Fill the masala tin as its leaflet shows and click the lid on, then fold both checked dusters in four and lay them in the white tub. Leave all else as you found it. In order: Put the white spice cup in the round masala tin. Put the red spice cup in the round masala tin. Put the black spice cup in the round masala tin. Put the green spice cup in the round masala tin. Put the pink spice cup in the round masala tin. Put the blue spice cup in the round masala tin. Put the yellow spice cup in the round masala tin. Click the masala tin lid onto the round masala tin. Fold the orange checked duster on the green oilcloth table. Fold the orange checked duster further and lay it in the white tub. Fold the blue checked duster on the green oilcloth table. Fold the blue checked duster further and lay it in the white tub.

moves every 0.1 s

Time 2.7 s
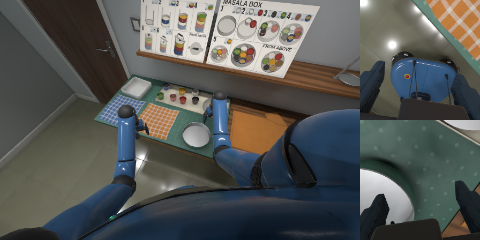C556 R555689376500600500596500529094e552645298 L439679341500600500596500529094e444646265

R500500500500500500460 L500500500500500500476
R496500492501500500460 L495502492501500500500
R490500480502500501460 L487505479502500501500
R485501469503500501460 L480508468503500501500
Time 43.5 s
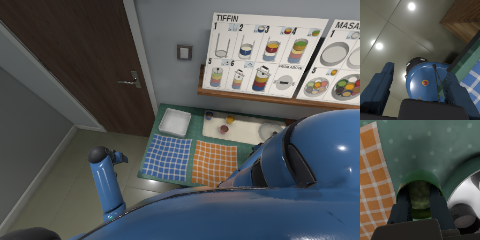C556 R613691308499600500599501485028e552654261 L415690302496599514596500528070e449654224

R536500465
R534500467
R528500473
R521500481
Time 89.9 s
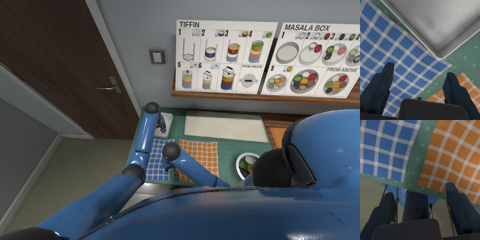C556 R493687297500600500591500542070e556655256 L467687352500600500591500542070e454642274

R500479500e500480500 L500479500e500480500
R500486500e502480499 L500486500e500481499
hold
hold
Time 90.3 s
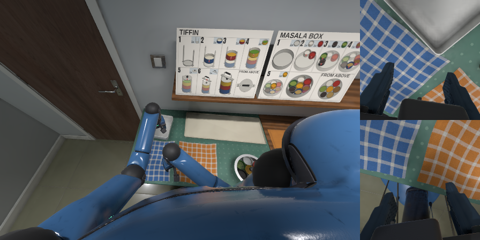C556 R493688297500600500591500542070e557653255 L467689352500600500591500542070e454641274

hold
hold
hold
B500500498
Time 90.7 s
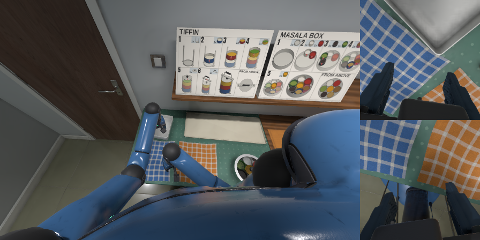C556 R493688297500600500591500542070e557653255 L467688352500600500591500542070e454641274

B499500490
B497501477
B495502463
B494503451
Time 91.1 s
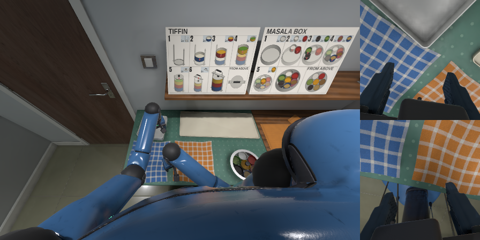C556 R493688297500600500591500542070e556653256 L467688352500600500591500542070e453641273

B493504441
B492505434
B491505429
B491505428
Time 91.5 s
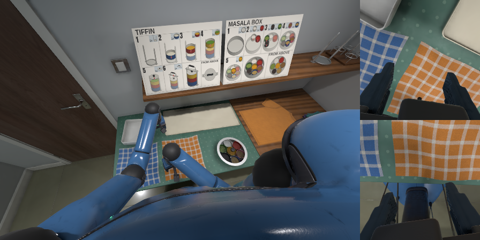C556 R493688297500600500591500542070e556653257 L467688352500600500591500542070e453641273

B491504430
B492504436
B494504445
B495503455
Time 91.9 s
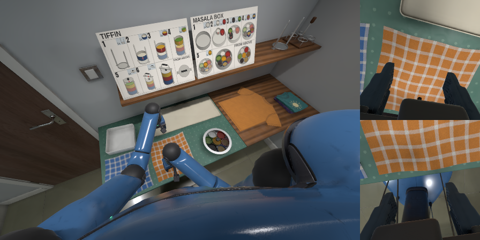C556 R492688297500600500591500542070e556653257 L466688352500600500591500542070e453641274

B496502468
B498501481
hold
hold
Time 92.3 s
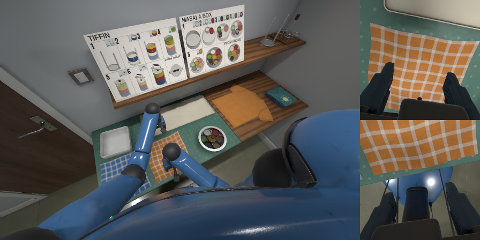C556 R493688297500600500591500542070e557653256 L467688352500600500591500542070e454641274

hold
hold
hold
R501513500 L501513500
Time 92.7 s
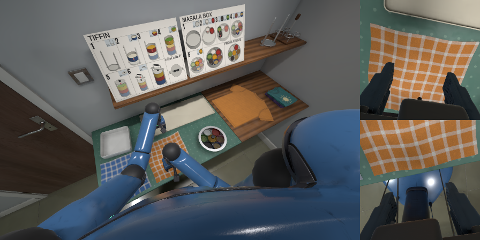C556 R493688297500600500591500542070e557653255 L467689352500600500591500542070e454641274

R501528501 L502527500
R502535502 L502535500
R502537502 L502537501
R502538502 L503538501
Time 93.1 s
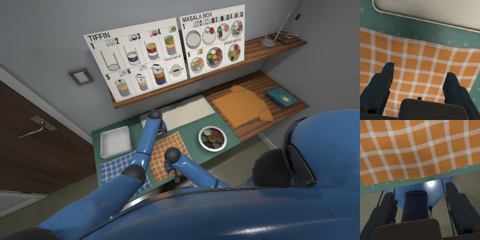C556 R493705298500600500591500542070e559653254 L467705352500600499590500543070e454641274

R502538502 L503537501
R502537502500499500500 L503537501
R502536501 L502536500
R501529501 L502529500
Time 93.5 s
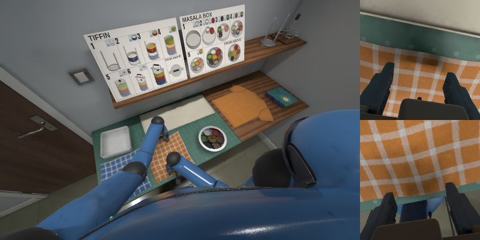C556 R494721298501600500590500543070e559653253 L468721353500600499591500543070e455639277

R501522501 L501521501
R500516501 L501516500
R500512500 L500511500
R500506500 L500506499
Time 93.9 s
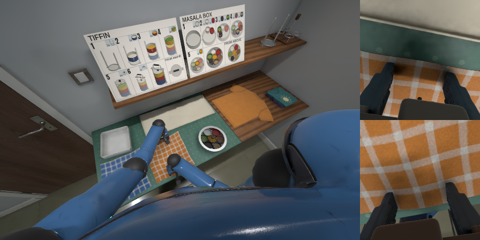C556 R494727299500600500590500543070e558653254 L469727353500600500591500542070e456637281

hold
hold
R501502499500500500490 L500501500500500500490
R501502499500500500490 L501502501500500500490
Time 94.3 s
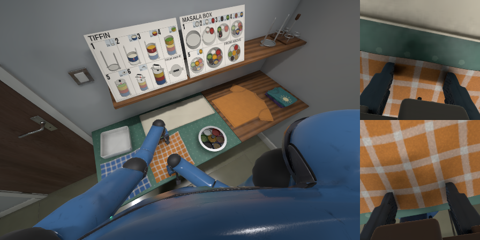C556 R494727299500600500591500543070e559653254 L469727353500600500591500543070e456637281

R502502499500500500490 L501502501500500500490
L501501502
R503502499 L501502502500500500490
L501502502500500500490
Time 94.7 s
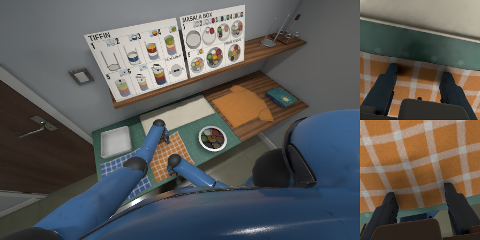C556 R495727299500600501590500543060e559653254 L469727354500600500591500542060e456636282

R503502499499500500490 L501502502500500500490
R503502500499500500490 L502501502500500500490
R503502500500500499490 L502502502
R503502499500500499490 L501502502500500500490
